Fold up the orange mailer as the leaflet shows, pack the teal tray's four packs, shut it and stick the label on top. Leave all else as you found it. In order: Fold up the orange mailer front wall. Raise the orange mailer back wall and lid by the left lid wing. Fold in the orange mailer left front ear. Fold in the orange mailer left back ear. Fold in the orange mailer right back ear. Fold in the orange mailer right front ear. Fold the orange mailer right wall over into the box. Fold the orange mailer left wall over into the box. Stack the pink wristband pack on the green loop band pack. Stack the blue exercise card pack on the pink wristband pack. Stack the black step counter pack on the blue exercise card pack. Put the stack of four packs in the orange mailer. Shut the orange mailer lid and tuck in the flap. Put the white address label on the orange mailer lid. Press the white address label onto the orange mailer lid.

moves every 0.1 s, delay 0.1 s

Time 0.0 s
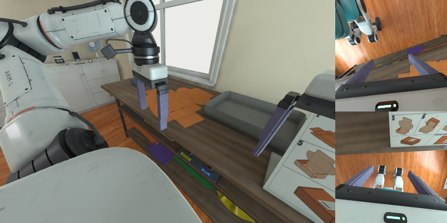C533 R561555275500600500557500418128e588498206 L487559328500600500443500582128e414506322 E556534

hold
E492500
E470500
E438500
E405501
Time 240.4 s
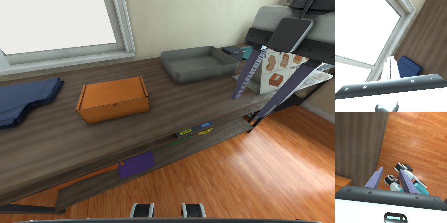C547 R551549300500600500550500414060e615497265 L360529344480543588572567484000e364538220 E500547

B499500560
L501500500 B499500552
B500500544
L501500501 B500500536
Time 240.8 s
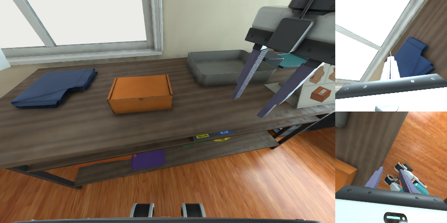C547 R551549300500600500550500414060e615497265 L361529344480543588572567484000e364538220 E500547

B500500528
R501500500 B500500518
L501500501 B500500508
hold
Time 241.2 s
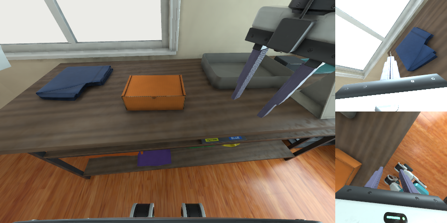C547 R551549300500600500550500414060e615498265 L361529344480543588572567484000e364538220 E500547

hold
hold
hold
R496500507501497501497 L515499501501504501500
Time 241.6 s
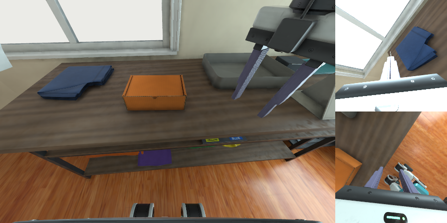C547 R551549300500600500550500414060e615498265 L361529344480543588572567484000e364538221 E500547

R492501514502493503490 L532498502501509501500
R487501523503489505500 L550497503502514501500
R483501528503486507493 L565497503503518502500
R481501531504485507500 L571501503503520503500
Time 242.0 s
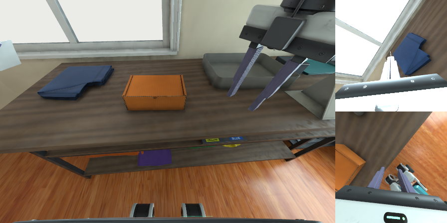C547 R548549306496600502558504419050e614499268 L374528345490541591569568476000e364538221 E500547

R481501531505484507493 L571503503502521502500
R481501531505484508500e492506513 L570506502502521502500
R481501531504485508494e491505513 L570508502503521502500
R481501531505485507500 L571509502503521502500
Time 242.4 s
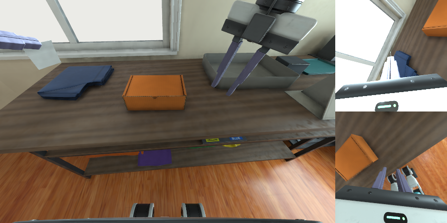C547 R539550319484599505575516436036e610502274 L404529346516538591557572460000e364536224 E500547

R481501531505485507493 L571510501503520502500
R481501530505485507500 L570509500503520502500
R481501530505485508493 L570509500503521502500
R481501530505485508500 L570509500503521502500e508490535
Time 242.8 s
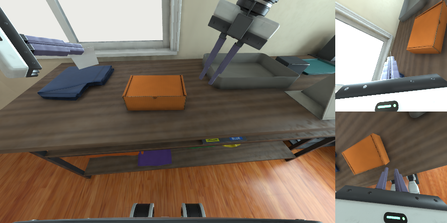C547 R531550332472596506585528455023e605505281 L435533347542535584540576449000e364534233 E500547

R481501530504484507494 L569510500503520502500e510490538
R481501530504484507500 L568511499503520502500e513490540
R481501530505485507491 L567515499502520502500
R482501529505486507500 L565516499503519502500
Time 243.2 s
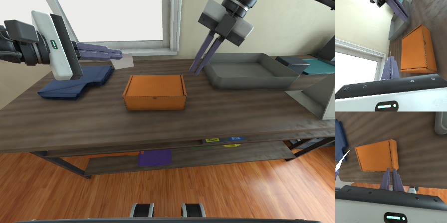C547 R522550345460592503589539479009e597510289 L465538347564533569521579442000e368530250 E500547

R483500526505486507500 L560519499503517502500
R487500520504489505500 L544515499502513501500
R492500513503493503500 L528509499501509501500
R496499506 L513504500501504500500
